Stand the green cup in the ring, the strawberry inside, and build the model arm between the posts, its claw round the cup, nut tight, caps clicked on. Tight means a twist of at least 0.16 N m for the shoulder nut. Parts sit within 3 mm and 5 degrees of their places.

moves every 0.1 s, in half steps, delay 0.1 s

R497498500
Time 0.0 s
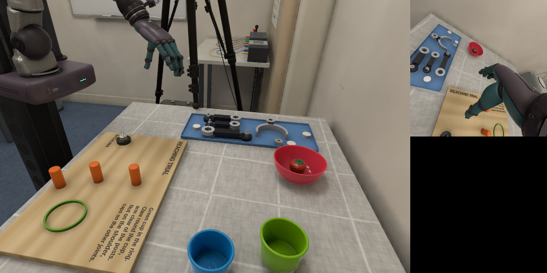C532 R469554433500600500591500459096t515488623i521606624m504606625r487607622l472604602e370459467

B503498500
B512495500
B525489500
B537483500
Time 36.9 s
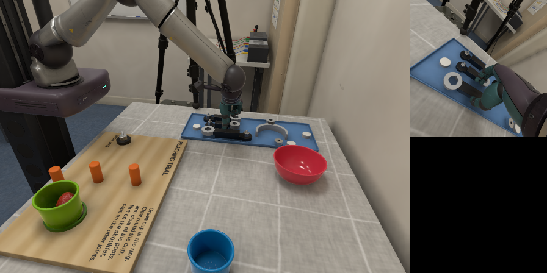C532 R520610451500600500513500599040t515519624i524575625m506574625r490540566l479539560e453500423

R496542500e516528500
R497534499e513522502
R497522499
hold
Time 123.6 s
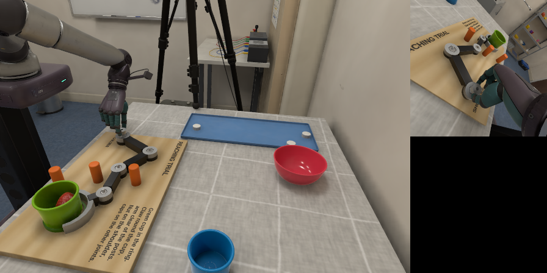C532 R429608435499600500492500400013t515528624i516567625m506544572r490540564l479539558e389514397

Rm500500497r500500497l501500498
Rm500500497r500500497l500500498
Rm500500497r500500497l500500498
hold
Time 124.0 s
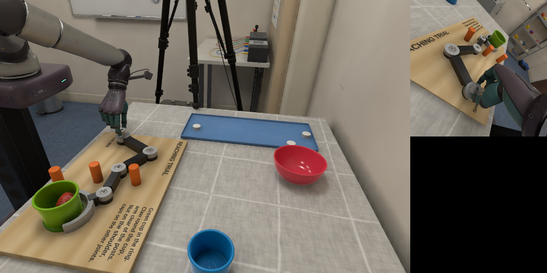C532 R429608435499600500492500400013t515527624i515567625m506544568r490540560l479539555e389514397

Rm500500497r500501498l500501498
hold
Rm500500497l500501498
Rt500513497m500501498r499501499
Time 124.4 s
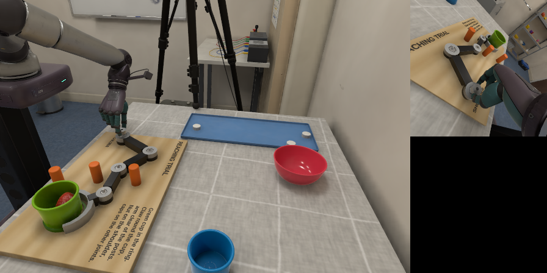C532 R429608435499600500492500400013t515527624i515567625m506544564r491540558l479541552e389514397

hold
hold
Rr500501499l500501499
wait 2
Rt501507498i501494498m500500501r500499501l500499501
Rt500496500i500504500m500500502r500499503l500499502
Rt498495500i502505500m500500503l501499503
Rt492498500i507503500r500500503
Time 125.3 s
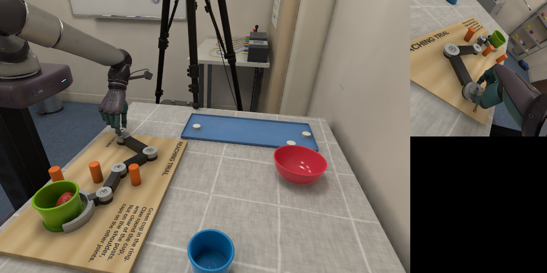C532 R429608435499600500492500400017t515525624i515569625m506545564r490541558l478541552e389514397

Rt486503500i513498500m500500502
Rt485507500i515493500m500500502r500500502l500500501
Rt490508500i510492500l500500501
Rt499510500i501491499m500500502l500500501
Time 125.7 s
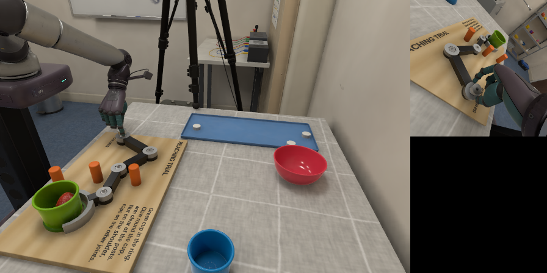C532 R429608434499600500492500400013t499528624i531566625m506545567r490541561l478540554e389514397

Rt507513499i494488497r500500501
Rt511514498i492486496
Rt512508499i494490497l501500501
hold
